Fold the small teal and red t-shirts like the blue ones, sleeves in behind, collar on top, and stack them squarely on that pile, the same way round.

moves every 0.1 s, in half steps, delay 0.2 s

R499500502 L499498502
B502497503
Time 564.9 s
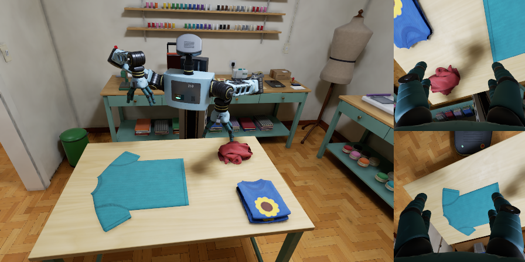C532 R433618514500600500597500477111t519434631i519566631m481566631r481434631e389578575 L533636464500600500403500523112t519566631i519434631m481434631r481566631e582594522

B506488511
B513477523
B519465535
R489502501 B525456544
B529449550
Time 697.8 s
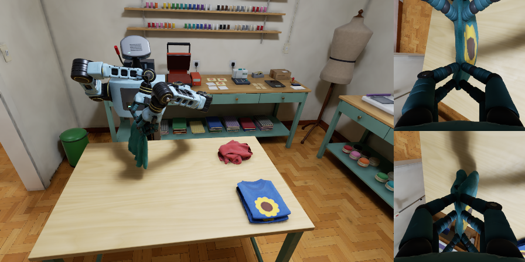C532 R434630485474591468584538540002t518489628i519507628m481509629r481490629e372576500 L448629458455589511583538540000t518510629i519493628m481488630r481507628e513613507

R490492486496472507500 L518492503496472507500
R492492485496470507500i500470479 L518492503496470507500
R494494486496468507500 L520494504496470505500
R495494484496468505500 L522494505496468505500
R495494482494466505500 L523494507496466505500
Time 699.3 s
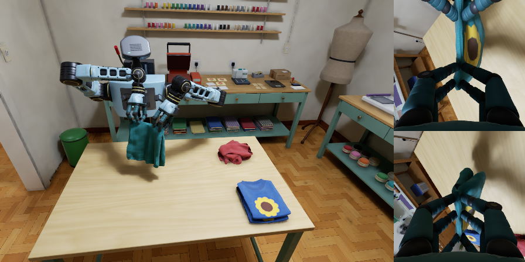C532 R436626471498586449532549581002t519489628i519508628m481509629r481490629e361579496 L464626460455583467532549581000t518510628i519493628m481488630r481506627e535615527

R517498480498468499500 L526498512500470500500
R514498483498474499500 L520498510501474498500
R512498487498480499500i500469478 L516498509500480500500
R509498490500486500500 L513498506500484500500
R506498495500490500500 L506498506500490500500
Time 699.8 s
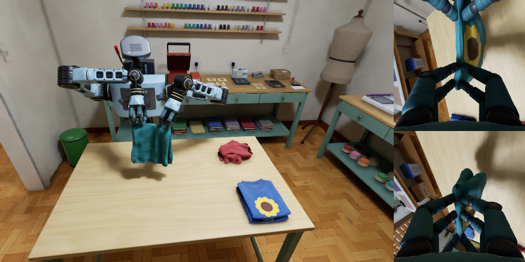C532 R440626466510585449512550586002t519490628i519508628m481509629r481490629e358582493 L470626462464583457512550586000t518510628i519493628m481488630r481506627e538615534

L503498505
hold
R497500501
hold
hold
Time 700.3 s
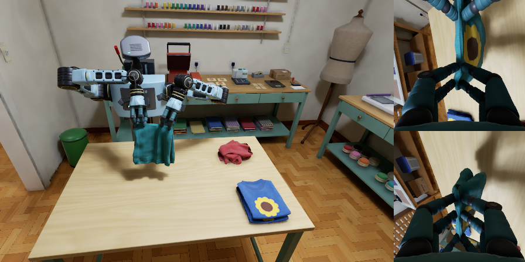C532 R442626465513585450507550586002t519490628i519508628m481509629r481490629e358583493 L472626463467583455507550586000t518510628i519493628m481488630r481506627e539614535

hold
hold
hold
hold
hold
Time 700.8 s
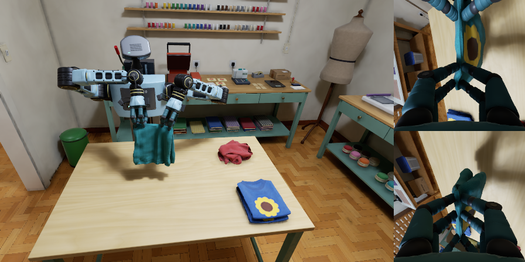C532 R442626465513585450507550586002t519490628i519508628m481509629r481490629e358583493 L472626463467583455507550586000t518510628i519493628m481488630r481506627e539614535

hold
hold
hold
hold
hold
R497498501500498500500
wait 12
B502504502
B506512505
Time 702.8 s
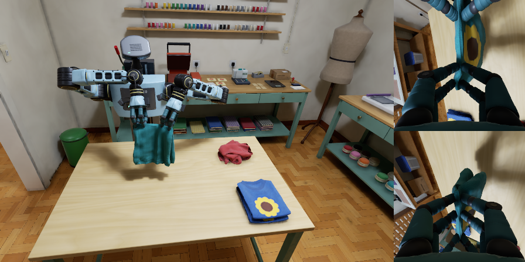C532 R442626465514585450507550586002t519490628i519508628m481509629r481490629e358583493 L472626463467583455507550586000t518510628i519493628m481488630r481506627e539614535

B512523508
B517533511
B521541515
B525548518
B528554520
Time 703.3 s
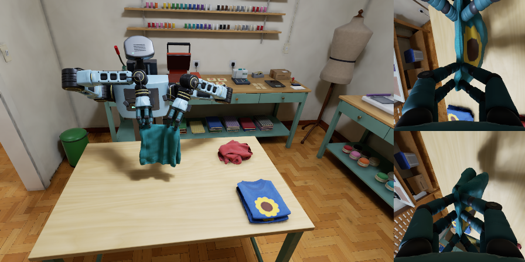C532 R452626462515585450505550586002t519490628i519508628m481509629r481491629e368583488 L482626461468583454505550586000t518510628i519493628m481488630r481506627e549615534

B530559521
B531562523
B531563523
B531562523
B530560522
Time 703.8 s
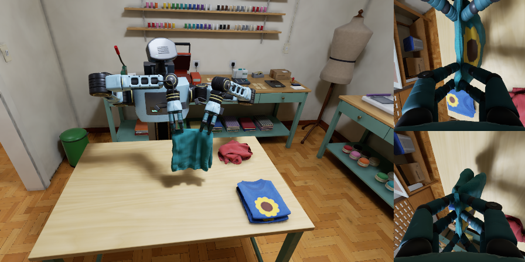C532 R491626455518585451499550587002t519490628i519508628m481509629r481491629e405583475 L521626455471583452499550587000t518510628i519493628m481488630r481506627e581614534

B529557521
B526551519
B523544517
B519536514
B514528510
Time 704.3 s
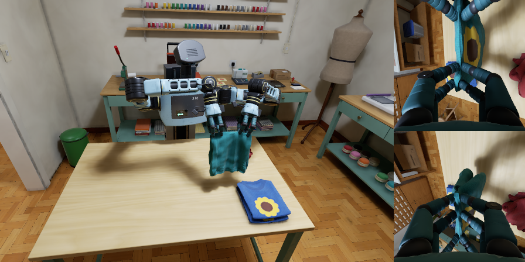C532 R533626450522585453492550586002t519490628i519508628m481509629r481491629e445583463 L563626453475583450492550586000t518510628i519494628m481488630r481506627e616614536

B509518506
B504508503
hold
hold
hold
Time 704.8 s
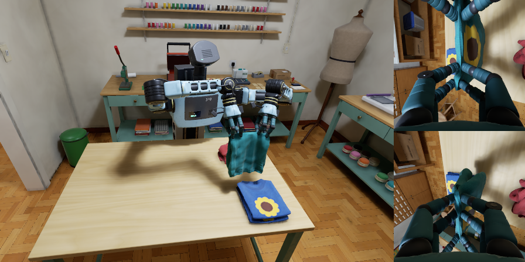C532 R551626449523585453489550586002t519490628i519508628m481509629r481491629e462583460 L581626454476583449489550586000t518510628i519494628m481488630r481506627e631614538

hold
hold
hold
hold
hold
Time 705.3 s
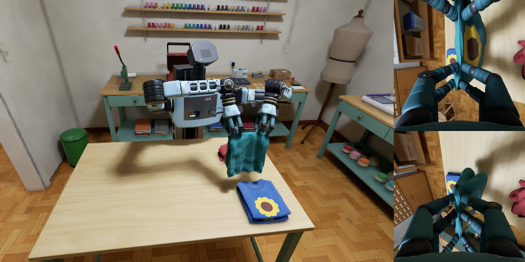C532 R550626449523585453489550586002t519490628i519508628m481509629r481491629e462583460 L580626454477583449489550586000t518510628i519494628m481487630r481506627e631615538

hold
hold
hold
hold
hold
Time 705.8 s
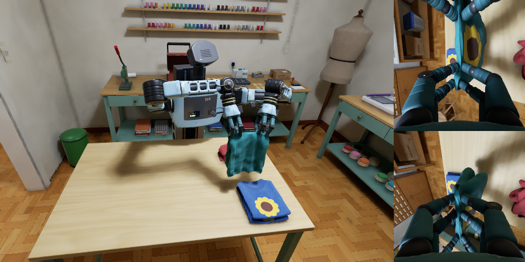C532 R550626449523585453489550586002t519490628i519508628m481509629r481491629e462583460 L580626454477583449489550586000t518510628i519494628m481487630r481506627e631614538

hold
hold
hold
hold
hold
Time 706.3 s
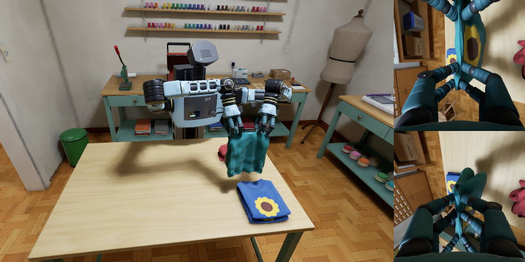C532 R550626449523585453489550586002t519490628i519508628m481509629r481491629e462583460 L580626454477583449489550586000t518510628i519494628m481487630r481506627e631614538

hold
R499500502 L499500502
R503500503 L503500503500498500500
R510502503 L511502504
R515502505 L517502505
R522506505 L523506505
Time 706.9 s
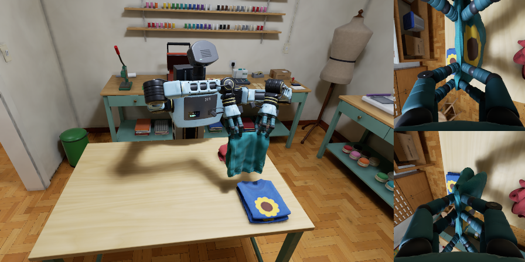C532 R550626449523585453489550586002t519490628i519508628m481509629r481491629e462583460 L580626454477583449489550586000t518510628i519494628m481487630r481506627e631615538

R528508505 L529508503
R531512501 L533512502
R532516499 L534514500
R528520498 L530518499
R524522497 L524520497
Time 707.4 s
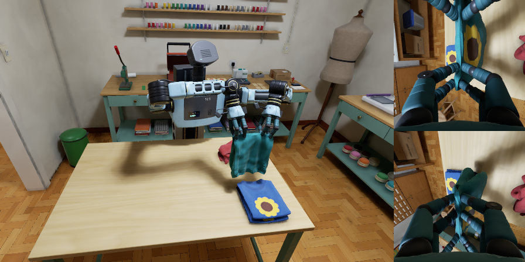C532 R556628450523585453489550586002t519490628i519508628m481509629r481491629e468584460 L586628454477583449489550586000t518510628i519494628m481487630r481506627e632616542

R517522493 L519522493
R514524490 L513524492
R509528484 L509528484
R507532477 L508532475
R506536468 L506536468
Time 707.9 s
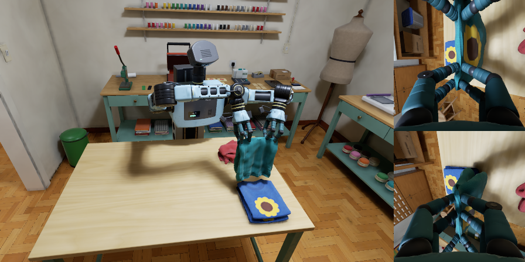C532 R561633448523585453489550586002t519490628i519508628m481509629r481491629e473587460 L591632453477583449489550586000t518510628i519494628m481487630r481506627e632618545

R505536464 L505536464
R503534463e502516492 L505534464
R503532465 L504532466
R503530465 L503528465
R503528465498498499500 L503528465499498497500
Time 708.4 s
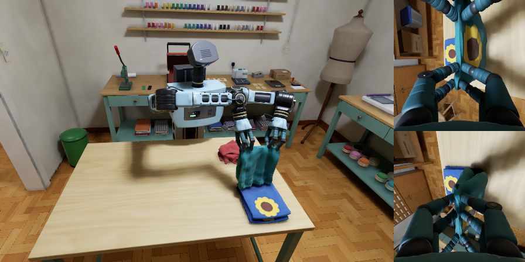C532 R563640442523585454489550586002t519490628i519508628m481509629r481491629e474591458 L593640446477583449489550586000t518510628i519494628m481487630r481506627e632620541

R501526463 L503526463
R501526463496500499500 L504526461496500499500
R501524463 L503524463496500499500
R503522463496500499500 L503524463
R503520465 L503520463496498499500
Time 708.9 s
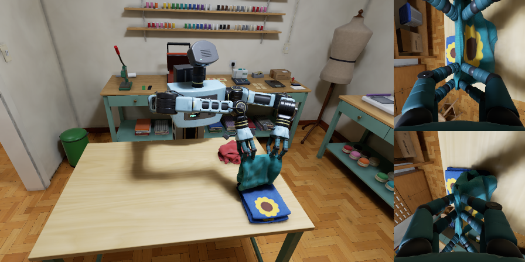C532 R564647434524585453489550586002t519490628i519508628m481509629r481491629e474594457 L594646438477583449489550586000t518510628i519494628m481487630r481506627e630622536

R501518465 L503516465e491502474
R499514468496500499500 L501512471496500499500e493500481
R500510475 L501510477496500499500
R500506485 L500506485
R499502491 L499504489
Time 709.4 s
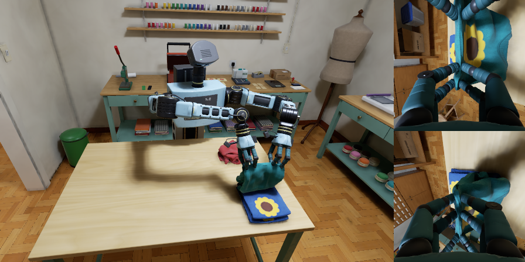C532 R565651426524584452489552585002t519490628i519508628m481509629r481491629e475598456 L595650430478582447489552585000t518510628i519494628m481487630r481506627e629623531

hold
R496500499
hold
hold
R497498501
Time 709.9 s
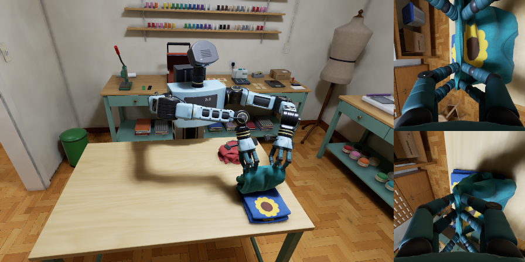C532 R565652424524584451489553584002t519490628i519508628m481509629r481491629e476599455 L596652428478581446489553584000t518510628i519493628m481487630r481506627e628624529

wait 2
R496500499 L501498498
R496502492 L502500494
R497506484497498501500 L502504486497500501500
R499510477496498501500 L503510478
R499514468 L503514470496500499500
R502518461496500499500 L504518461496498499500
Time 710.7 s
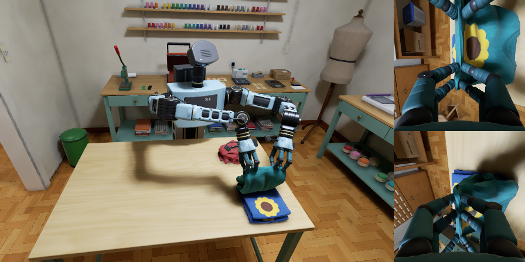C532 R565653422524583450489553584002t519490628i519508628m481509629r481491629e476599455 L596652426478581446489553584000t518510628i519493628m481487630r481506627e628624528

R503520457496500499500 L504520459494498498500
R503522457494500498500e515516500 L505522458
R502524459 L505524458494500498500
R502524459 L504524459
R502524459496500499500 L504524461496500499500
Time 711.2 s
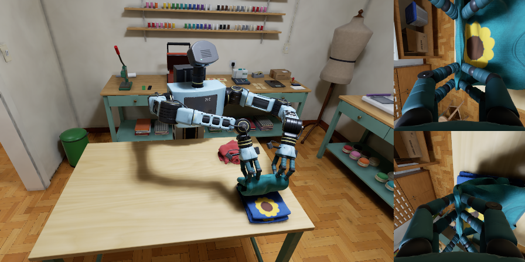C532 R566657413524582448489555583002t519490628i519508628m481509629r481491629e477603455 L597657418478580444489555583000t518510628i519493628m481487630r481506627e625626523

R502526461 L504524461
R501526463496500501500 L503526463496498499500
R503528465 L503528463
R503528465 L503528465
R503530465496498499500 L504530468
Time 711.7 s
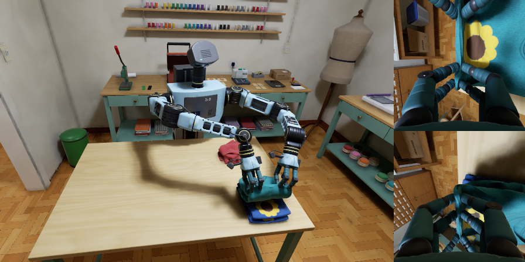C532 R568663405524581447489557581002t519490628i519508628m481509629r481491629e480607455 L598662409478579442490557581000t518510628i519493628m481487630r481506627e621628517

R502530467 L504530468498500499500
R499532468 L503532470
R501532469498500499500 L501532471496500499500
R501532471 L502530473
R500528475 L501528475
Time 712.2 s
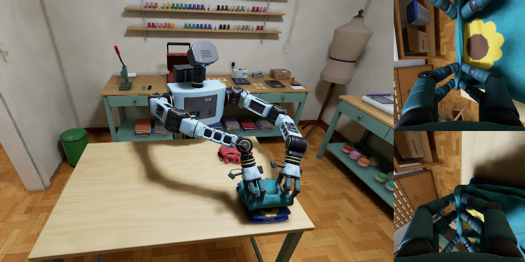C532 R569669397525580446489558581002t519490628i519508628m481509629r481491629e483613455 L599669402478578442490558581000t518510628i519493628m481487630r481506627e617631511

R500524481 L502524482
R498518487 L500518487
R498512493 L500510494
L499504497
L498500499
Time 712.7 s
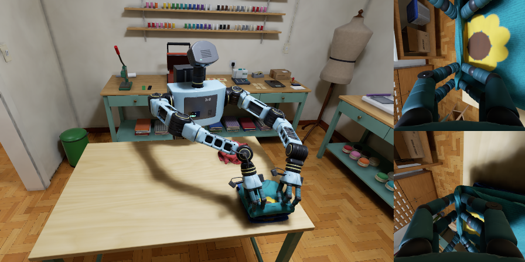C532 R569675392525580445489558581002t519490628i519508628m481509629r481491629e487619457 L600675397478577441490559580000t518510628i519493628m481487630r481505627e612633507

hold
R496498501
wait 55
R496498505 L499496504
R496494507 L498492508
R494490513 L496488511e507490504
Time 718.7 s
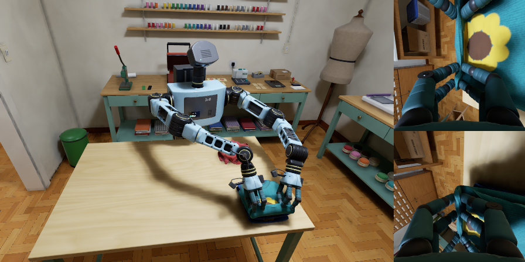C532 R569675392525580445489559580002t519490628i519508628m481509629r481491629e488619457 L600675396479577440490559580000t518510628i519493628m481487630r481505627e611634506

R493484517 L495484517502500501500
R492476525502500501500 L494476525
R493470529 L494472532
R492466537 L492464537504500501500
R491462543504500501500e480466496 L493460542
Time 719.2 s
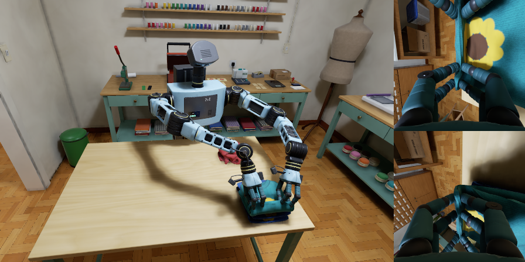C532 R569673395525580445489558581002t519490628i519508628m481509629r481491629e486617456 L600672399479578441490558581000t518510628i519493628m481487630r481505627e614632508

R490458545e480462498 L492456546504500501500
R489456547504498499500 L491456548504500501500
R489456547504498501500 L491456549504500501500
R489456549504500501500 L491454549504500501500
R489454549504500501500 L491454549504500501500
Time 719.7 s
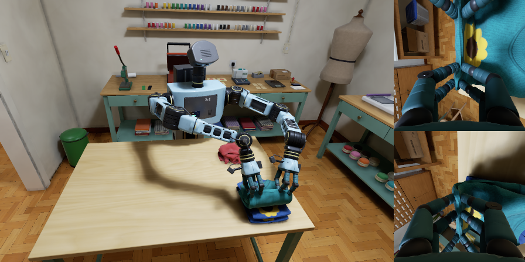C532 R568665404525581447489557582002t519490628i519508628m481509629r481491629e482610455 L599665408478579443489557582000t518510628i519493628m481487630r481505627e620629515

R491452549504500501500 L491452549504500501500
R490452551506500502500 L492450552506500500500
R490448551 L490446551
R488446551506498502500 L490444553506500502500
R490444551e489464509 L490444553506500502500
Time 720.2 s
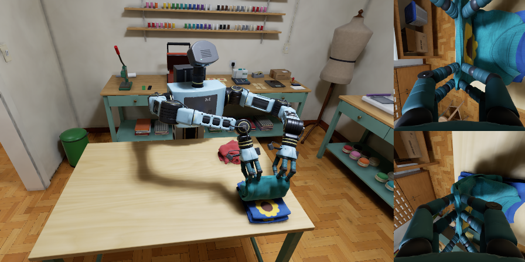C532 R566655414524583449489554583002t519490628i519508628m481509629r481491629e478603455 L597655418478580445489554583000t518510628i519494628m481487630r481506627e624626522

R488444551504500501500 L491444554
R490446551504500499500 L490444553504500499500
R490450553504500499500e494482505 L490448553504500499500e511476526
R490454551504500501500e493478508 L490452553504500501500
R490462551504500501500e497478510 L490460553504500501500
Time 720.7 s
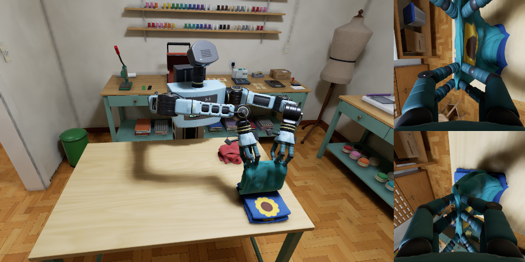C532 R565644425524584452489552585002t519490628i519508628m481509629r481491629e475596456 L596644429478582447489552585000t518510628i519494628m481487630r481506627e628622528

R490466553e496474511 L491466554
R488472557 L490470558
R487476561 L489474562
R487480561 L488478563
R487482561 L489482562
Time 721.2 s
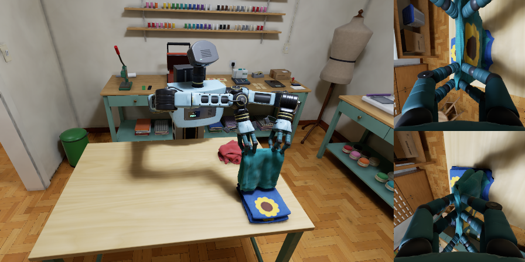C532 R563637436524585453489550586002t519490628i519508628m481509629r481491629e474591458 L594636440478582448489551585000t518510628i519494628m481487630r481506627e630619535

R490486553 L491484554
R491490541 L493490544
R494498525 L494498527
R496506511 L496506513
R497520503 L497518503
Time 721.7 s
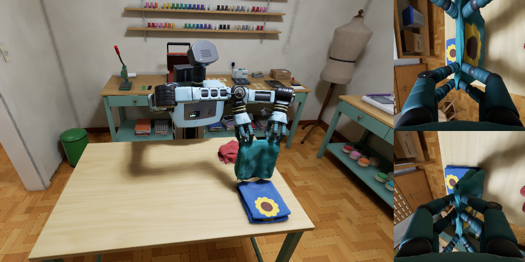C532 R562634447524585453489550586002t519490628i519508628m481509629r481491629e473587460 L593633451478582448489551585000t518510628i519494628m481487630r481506627e632618544

R496526499 L498526499
R496522499 L498522499
hold
hold
hold
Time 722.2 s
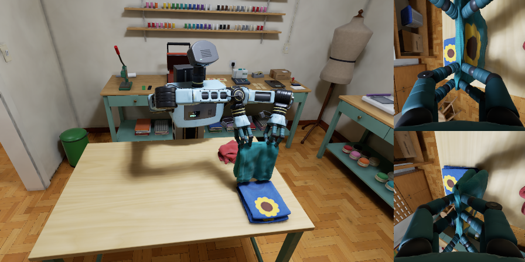C532 R562638447524585453489550586002t519490628i519508628m481509629r481491629e473589459 L593637451477583448489550586000t518510628i519494628m481487630r481506627e633619546

hold
R498512499e502500501 L499512497
R497524495 L499524496
R499532489 L499532489
R499532483 L501532484
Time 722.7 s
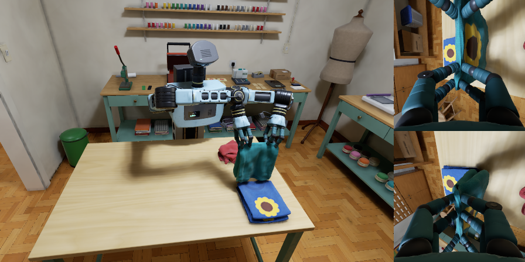C532 R562639447524585453489550586002t519490628i519508628m481509629r481491629e473589459 L593639451478583449489550586000t518510628i519494628m481487630r481506627e633619546

R500532475 L502530473
R501532465498498499500 L503530465
R503532457 L504530459498500499500
R504530453 L506530454
R503530451498500499500 L505530451
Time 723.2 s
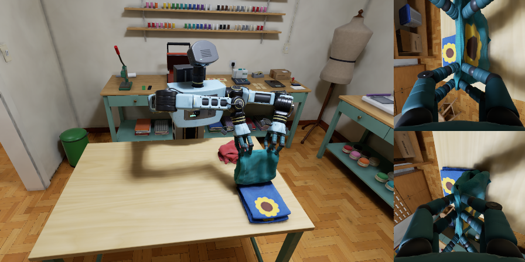C532 R563646442524585453489550586002t519490628i519508628m481509629r481491629e474592458 L593645446477583449489550586000t518510628i519494628m481487630r481506627e632621543

R503528451 L505528451
R503528451 L504526453496498499500
R504526453498500499500 L504526455e491502468
R503524457496500499500e509516497 L505524458e491504470
R502524459e509512499 L504522459
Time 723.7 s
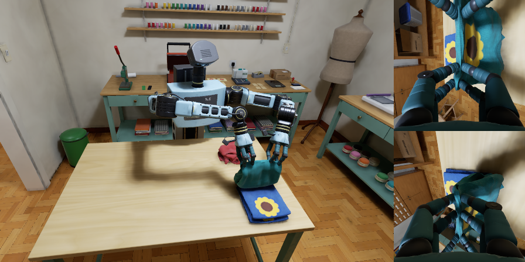C532 R564652431524585453489551585002t519490628i519508628m481509629r481491629e474597456 L595652436477582448489551585000t518510628i519494628m481487630r481506627e630624536

R502522459e509512499 L504522461498500499500
R502522461e509520497 L502522461
R502522461498500499500 L504522459
R502522459 L504522459
R502520459 L504522461498498499500
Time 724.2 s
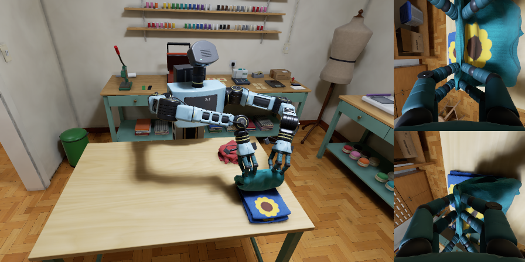C532 R565658423524584452489552585002t519490628i519508628m481509629r481491629e476600455 L596657427477582447489552585000t518510628i519494628m481487630r481506627e628625529

R502522461 L503522463
R501522463498498499500 L503522463
R501524463 L503524463498500499500
R501526463 L503526465
R501526463 L503526465
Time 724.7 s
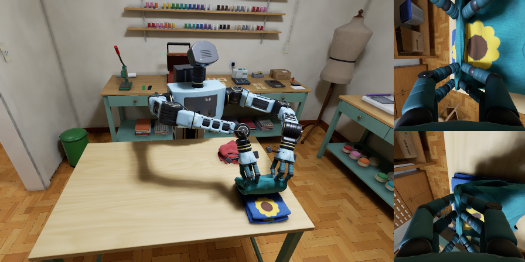C532 R566663414524584451489552584002t519490628i519508628m481509629r481491629e478605454 L597662418478582447489552585000t518510628i519494628m481487630r481506627e625627523

R501528463 L504526466
R503528465 L503528465
R503530465500500500500 L502530467
R500528466 L504530468500498500500
R501528469 L503528471
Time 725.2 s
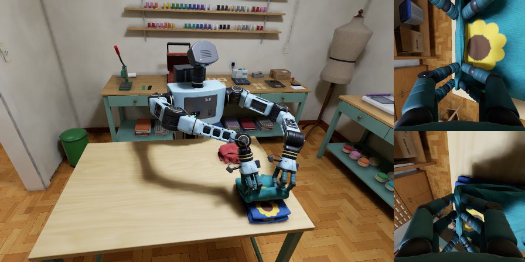C532 R567669406524584451489553584002t519490628i519508628m481509629r481491629e480610454 L598668410477581446489553584000t518510628i519494628m481487630r481506627e621630516

R500524475500500500500 L501524475502500501500
R500520479 L500520481
R499516483 L501514484
R499510489500500500500 L499510489
R498506493 L500506494
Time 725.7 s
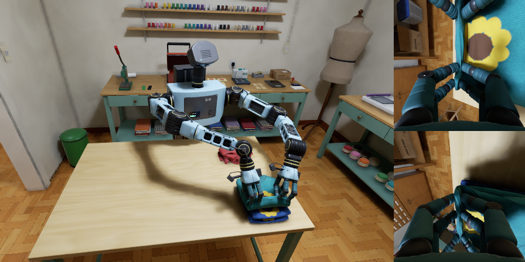C532 R568675400524584452489552585002t519490628i519508628m481509629r481491629e484616455 L599674404477582447489552585000t518510628i519494628m481487630r481506627e616632511

hold
hold
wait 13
R496500499 L498500499
R497502497502500501500 L499502496503498499500
R498504493 L500504494
